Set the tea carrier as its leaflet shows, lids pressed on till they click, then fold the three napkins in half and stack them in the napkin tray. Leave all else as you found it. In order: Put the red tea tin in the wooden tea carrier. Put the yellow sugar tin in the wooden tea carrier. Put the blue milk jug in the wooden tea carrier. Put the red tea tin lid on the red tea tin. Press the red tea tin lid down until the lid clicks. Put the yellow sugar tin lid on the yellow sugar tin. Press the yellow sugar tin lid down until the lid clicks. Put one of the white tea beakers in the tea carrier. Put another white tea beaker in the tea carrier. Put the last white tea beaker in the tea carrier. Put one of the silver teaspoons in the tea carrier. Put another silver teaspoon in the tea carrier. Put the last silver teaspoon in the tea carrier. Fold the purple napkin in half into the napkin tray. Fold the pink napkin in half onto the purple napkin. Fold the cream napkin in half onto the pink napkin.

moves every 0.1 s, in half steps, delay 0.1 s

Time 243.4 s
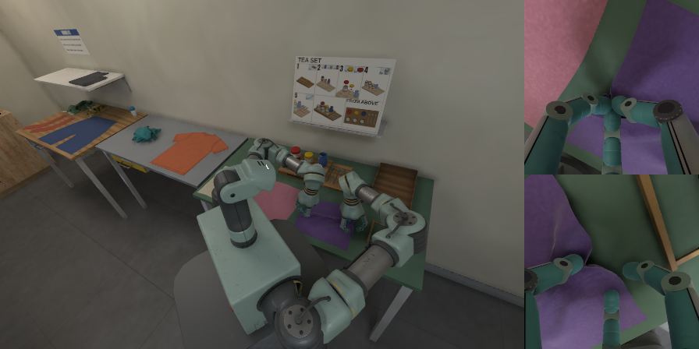C542 R564718399511599488500488401043t500457646i519511647m480511646e572642340 L517720425484599503586513550000t500508642i506496642m496499640e475656470

hold
Rt500512500
Rt500514499
Rt500504499i495497498m504498499
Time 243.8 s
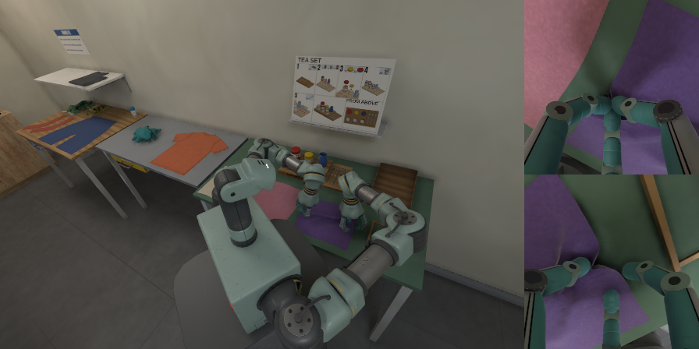C542 R564718400511599488501488401036t500467647i519511647m481511646e572642340 L517720426484599503586513550000t500508642i506496642m496499639e475657470

Rt500512495i481489491m518490492
Rt500522489i469482480m530483481
Rt500527486i469482475m531482476
Rt500496504i515510506m487509506
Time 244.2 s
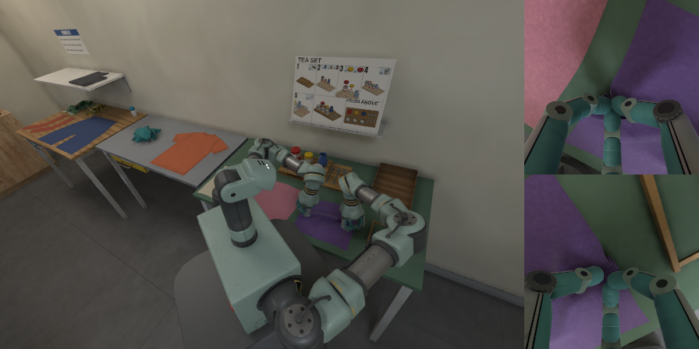C542 R564719400510599487501487401000t500486640i504499639m494500639e572642340 L517720425484599503586513550000t500508642i506496642m496499639e475657470

Rt500490507i516512507m486512507
Ri514512507
Rm493505503
R499496497t500496502
